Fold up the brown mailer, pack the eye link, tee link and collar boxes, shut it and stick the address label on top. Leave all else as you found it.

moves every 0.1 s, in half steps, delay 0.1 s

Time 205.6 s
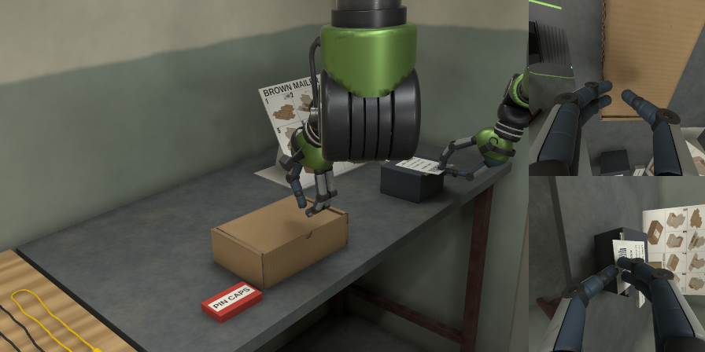C522 R606624547424556533459419542000t500495644i512509646m488513646e619540462 L519613486492599509434488574012t500515645i512485647m488486646e528540384

R500482498t500509496i500488495m500491497
R501466498500500500500t500508496
R503454495
R505442495
R506436492
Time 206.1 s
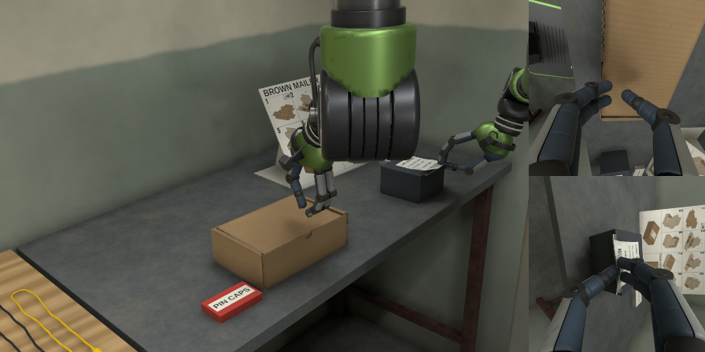C522 R606618547424556533459419542000t500496643i512507646m488511645e618540458 L519613486492599509434488574012t500515645i512485647m488486646e528540384

R509432494t500504499i500494498m500497499
R513430493
R520432489m500496499
R527436485i500494497
R525450486t500504498
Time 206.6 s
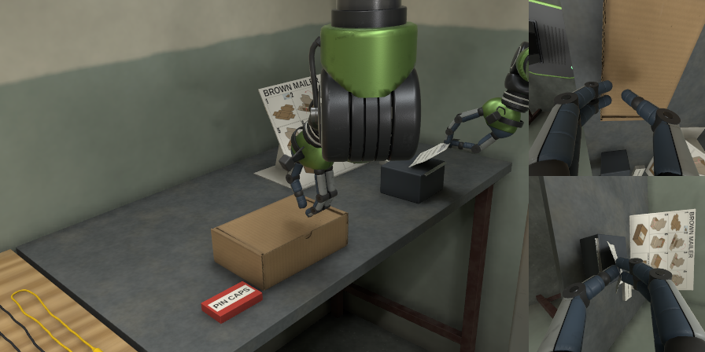C522 R609604546424556533459419542000t500496644i512507646m488511646e617540454 L519613486492599509434488574012t500515645i512485647m488486646e528540384

R516470490t500505497i500493496m500494497
R507486494t500504498i500494497m500495498
hold
hold
hold
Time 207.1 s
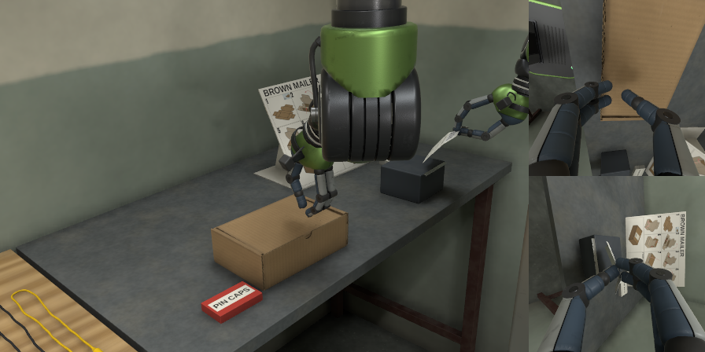C522 R612599544424556533459419542000t500496644i512506646m488511646e616540454 L519613486492599509434488574012t500515645i512485647m488486646e528540384

R479476505499502494500 L484498500494480491500
R456456513497502486500 L466494502488460484500
R432448518496504483500 L454492507484444477500
R416458520498506482500 L454492507483442473500
R398478519500510484500 L458492506485442471500
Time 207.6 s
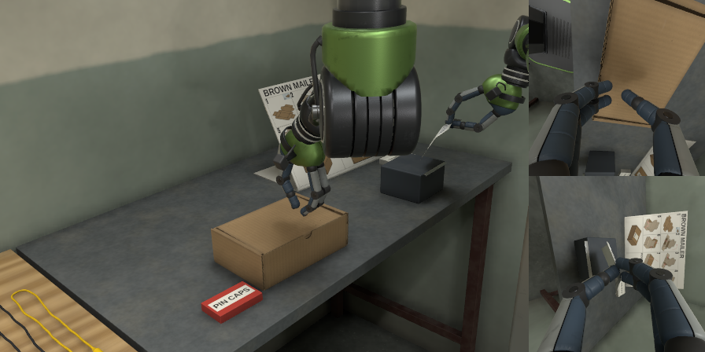C522 R605593547429562533454423544000t500496644i512506646m488511646e617540452 L514613487500600502419499558012t500515645i512485647m488486646e528540392

R380492513502512483500 L460490506485442471500
R364506500505512486500 L464490505485442471500
R355514486508512490500t500505498i500493497m500494497 L465488507485442471500
R350520466511512493500t500507497i500492496m500493497 L465488507485442473500
R350520450516510496500i500491496m500492497 L463488509483442473500
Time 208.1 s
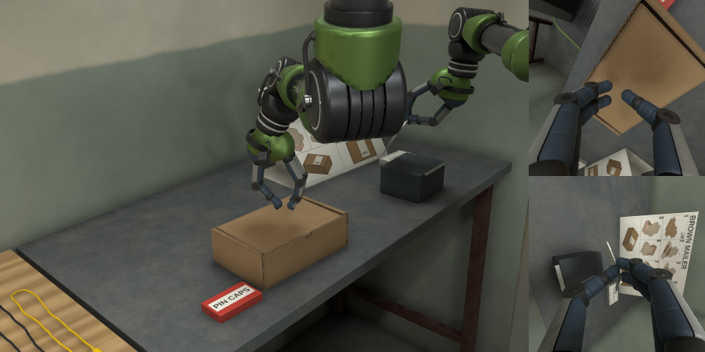C522 R578593548440569540449428547000t500496644i512506646m488511646e619540448 L507611488523597496405524518012t500515645i512485647m488486646e526539404

R355516430517508502500 L461490507483442473500
R360512417520504507500 L459490508483442471500
R368506404519502512500 L459490508483442473500
R372504397518498516500 L457490508483442473500
R379504391515494521500 L457490508481442474500
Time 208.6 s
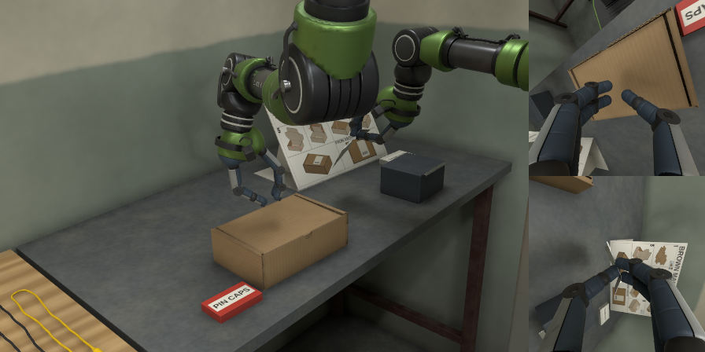C522 R544596531440560553454420538000t500496644i512506646m488510646e628539445 L498609491546589501416544469012t500515645i512485647m488486646e518536417

R384506388512492524500 L454490507481442474500
R389508383508490525500 L456490506481442474500
R395512379504488526500 L456492505481444474500
R401516374500486525500 L460492504479444472500
R412520373497486523500 L462494505479444472500
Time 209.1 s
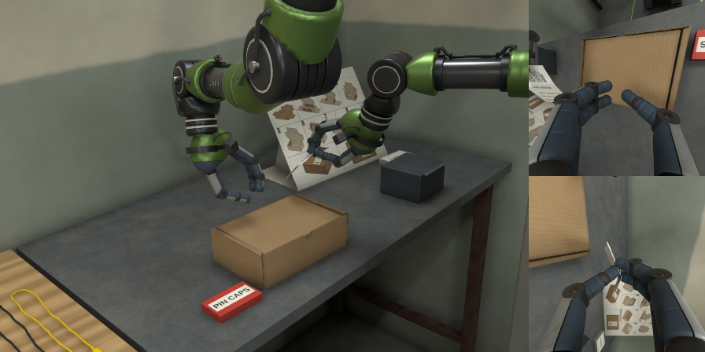C522 R523597509429547553465412531000t500496644i512506646m488510646e633539450 L489607492559580511443551435012t500515645i512485647m488486646e507531426

R429520385496486519500 L466494506479444472500
R449518407496488515500 L473494507481448474500
R472512443 L483494504485462481500
R489506472497496505500
R498500492t500505498i500492496m500493497
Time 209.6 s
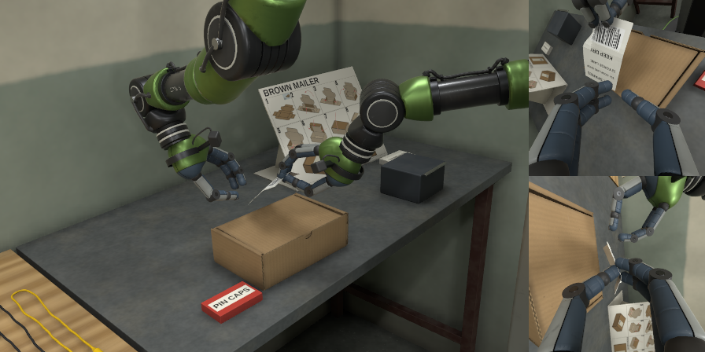C522 R510600489421539547473409531000t500496644i512506646m488510646e632539454 L483606494567570524481548414012t500515645i512485647m488486646e497525432

Rt500503499i500494497m500495497 L503498497
hold
Rm500495498
Rt500504499
hold
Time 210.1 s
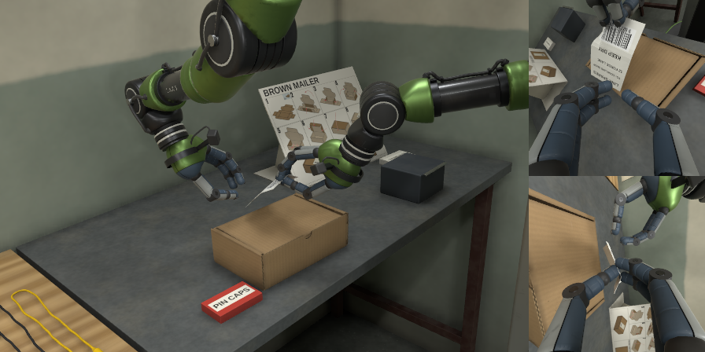C522 R510600488420539546473409531000t500495644i512506646m488510645e632539454 L483606494567570524482547414012t500515645i512485647m488486646e497525432

R505506497497504505500
R510520491490510511500
R516532488487514515500
R515538486485516516500
R513540487489512513500 L514504505502500501500
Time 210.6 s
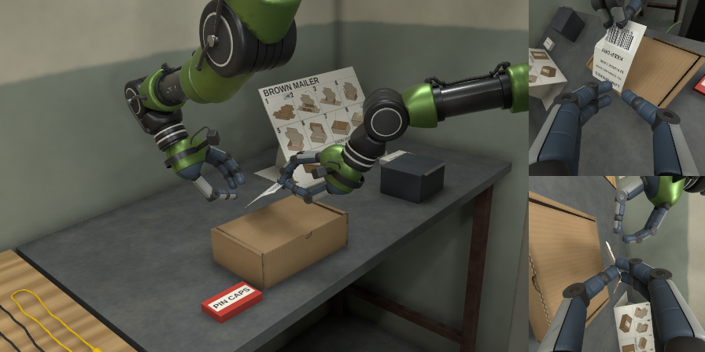C522 R511604487421537549481409537000t500495645i512506646m488510645e633539454 L483606494567570524482547414012t500515645i512485647m488486646e497525432

R511540487491508506500 L535514516507500504500
R511540487491502498500 L556524526510500508500
R513538487490500492500 L569528531513500511500
R513538487487500491500 L567530531513500511500
R511538487487500487500 L562532528513500509500
